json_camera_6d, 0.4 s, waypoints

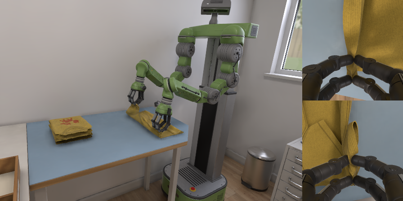R -113 20 1278, -24 96 15, -81 -11 -58, 0, tips 18 -10 144, 18 6 142, -18 8 143, -18 -7 143. L 44 160 1055, -25 96 15, 80 11 59, 0, tips 18 8 143, 18 -6 143, -18 -7 143, -18 7 143. Base. Camera 1282, 7 -96 -27
{"right": {"position": [-0.113, 0.020, 1.278], "rotation": [0.541, 0.257, -0.801, -0.807, -0.110, -0.580], "gripper": 0.000, "thumb": [0.018, -0.010, 0.144], "index": [0.018, 0.006, 0.142], "middle": [-0.018, 0.008, 0.143], "ring": [-0.018, -0.007, 0.143]}, "left": {"position": [0.044, 0.160, 1.055], "rotation": [-0.543, -0.265, 0.796, 0.803, 0.113, 0.585], "gripper": 0.000, "thumb": [0.018, 0.008, 0.143], "index": [0.018, -0.006, 0.143], "middle": [-0.018, -0.007, 0.143], "ring": [-0.018, 0.007, 0.143]}, "base": [0.000, 0.000, 0.000]}

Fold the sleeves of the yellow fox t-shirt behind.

{"right": {"position": [-0.082, 0.020, 1.300], "rotation": [0.541, 0.256, -0.801, -0.793, -0.161, -0.587], "gripper": 0.000, "thumb": [0.018, 0.017, 0.127], "index": [0.018, -0.029, 0.117], "middle": [-0.018, -0.030, 0.116], "ring": [-0.018, 0.030, 0.116]}, "left": {"position": [0.056, 0.160, 1.060], "rotation": [-0.543, -0.262, 0.798, 0.791, 0.159, 0.591], "gripper": 0.000, "thumb": [0.018, -0.018, 0.127], "index": [0.018, 0.030, 0.116], "middle": [-0.018, 0.030, 0.117], "ring": [-0.018, -0.029, 0.117]}, "base": [0.000, 0.000, 0.000]}
